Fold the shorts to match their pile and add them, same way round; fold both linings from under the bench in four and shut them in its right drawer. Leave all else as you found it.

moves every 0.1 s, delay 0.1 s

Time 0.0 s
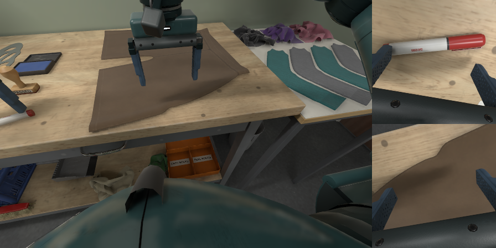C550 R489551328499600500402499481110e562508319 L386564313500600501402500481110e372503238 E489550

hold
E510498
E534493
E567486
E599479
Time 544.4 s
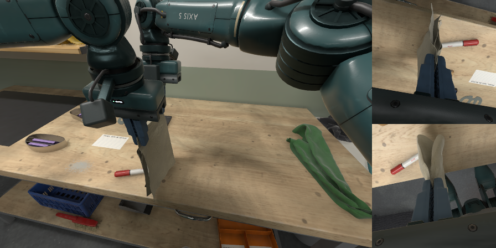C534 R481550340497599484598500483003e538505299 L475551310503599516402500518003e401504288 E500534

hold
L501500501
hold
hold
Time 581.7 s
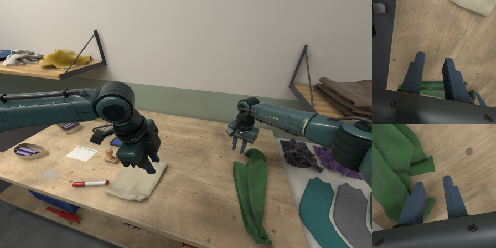C534 R556618372500600500424500565026e585551305 L476584322519597514517483597026e394532294 E500534

R504521496500503501500
R505523495500504500500
R504520496500503500500e502505498
R502511498500502500500
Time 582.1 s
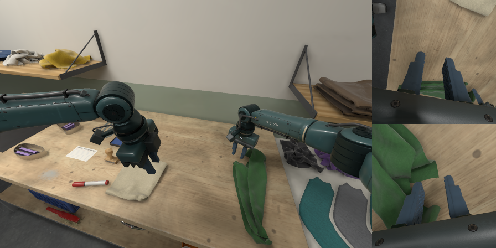C534 R558626370500600500427500568029e586554304 L476584322519597514517483597026e394532294 E500534

R500502500
hold
hold
R500506500
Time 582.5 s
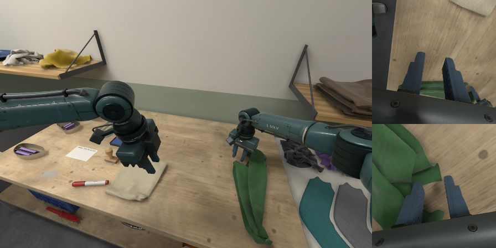C534 R558628370500600500428500569029e586554304 L476584322519597514517483597026e394532294 E500534

R500512500
R500515499
R500514500
R500510500
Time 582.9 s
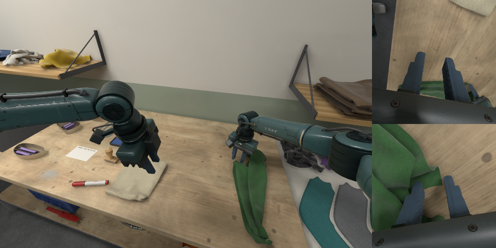C534 R558632370500600500428500569029e584557304 L476584322519597514517483597026e394532294 E500534

R500507500
R500505500
R500505500
hold
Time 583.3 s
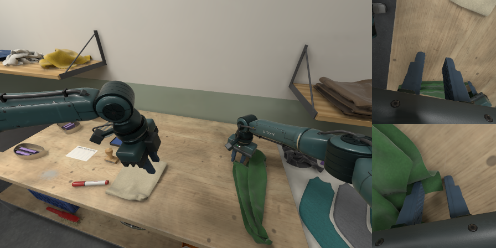C534 R558635370500600500428500569029e584558304 L476584322519597514517483597026e394532295 E500534

hold
R500504500500500500495
R500503500500500500490
hold
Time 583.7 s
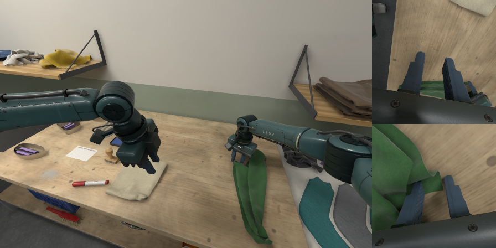C534 R558635370500600500428500569022e584558304 L476584322519597514517483597026e394532295 E500534

hold
hold
R500502500500500501494
hold
hold
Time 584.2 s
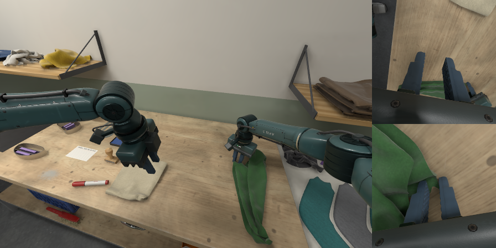C534 R558635370500600500428500569014e584558304 L476584322519597514517483597026e394532294 E500534

hold
R500502500500499500493
R500502500500499500493
R499502500500500500500
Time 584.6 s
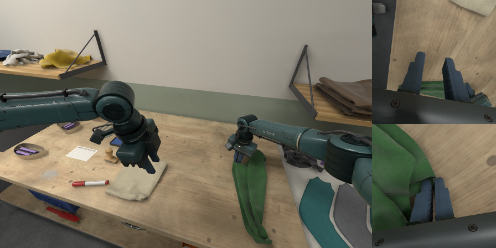C534 R558635370500600500427500569005e584558304 L476584322519597514517483597026e394532294 E500534

R499502500500500500495
hold
hold
hold
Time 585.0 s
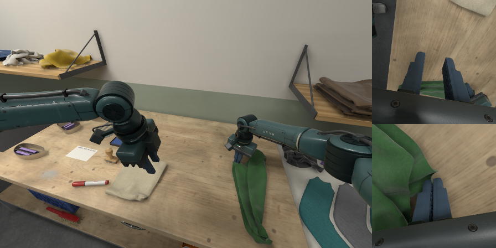C534 R558635370500600500427500569002e584558304 L476584322519597514517483597026e394532294 E500534

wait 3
R500497499
R499491499
R499487500
R499486500
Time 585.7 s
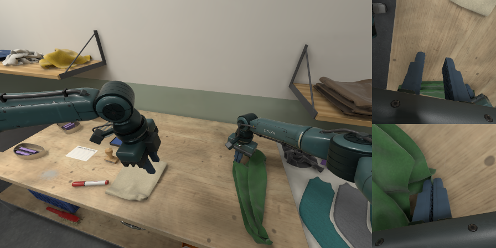C534 R558632370500600500427500568002e585556304 L476584322519597514517483597026e394532294 E500534

R499487499
R499487500
R499487500
R498486499500501500500
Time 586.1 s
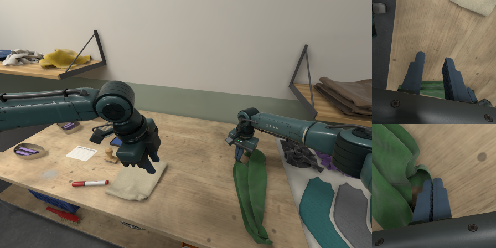C534 R557626370500600500427500568002e586553304 L476584322519597514517483597026e394532294 E500534

R496480497502502500500
R495474496503504500500
R495470495503505499500
R494470495503504499500
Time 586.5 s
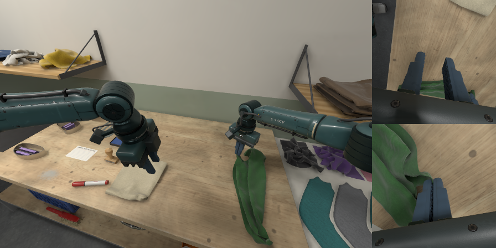C534 R555615368500600504431498572002e591547302 L476584322519597514517483597026e394532294 E500534

R493470496503504500500
R494471496503505500500
R494471495504505499500
R493470495504504499500
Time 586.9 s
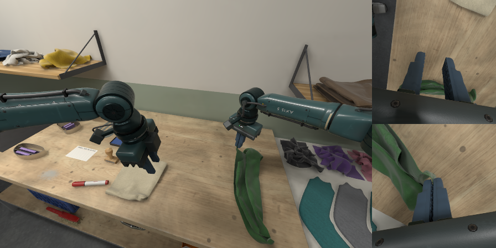C534 R552602366502600509436494576002e594541300 L476584322519597514517483597026e394532294 E500534

R494469495503504500500
R494470495503505500500
R494469493504505500500
R493465492504505500500
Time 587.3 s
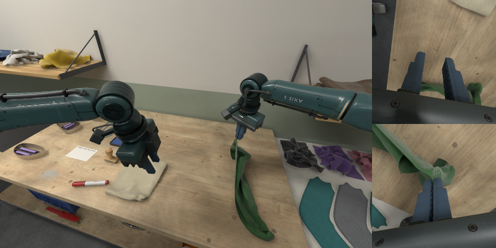C534 R550589363503599515441490580002e596535299 L476584322519597514517483597026e394532294 E500534

R493464491504505500500
R493464490504506500500e502480495
R493464490504506500500
R493464490503505501500
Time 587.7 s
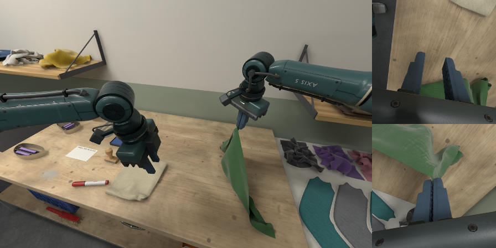C534 R547573359505598521448485584002e598526296 L476584322519597514517483597026e394532294 E500534

R493465490503505501500
R494464491504506500500
R493464490504506500500
R493464490504505500500
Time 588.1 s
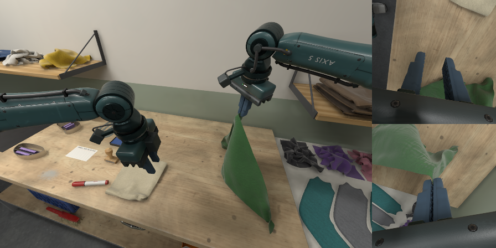C534 R544557355506596526455479587002e597520295 L476584322519597514517483597026e394532294 E500534

R493464490504505500500
R493464490504506500500
R493464491504506501500
R493464491504505501500
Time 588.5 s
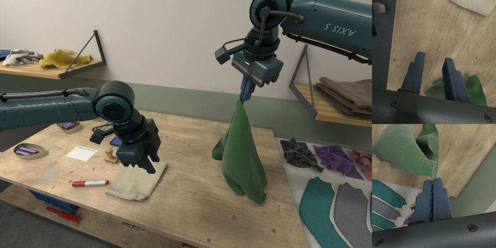C534 R541542350508595531462474589002e595512293 L476584322519597514517483597026e394532294 E500534

R494466491504505501500e494480493
R496467491504505501500
R497467491504505501500
R496468491503504501500e493477489
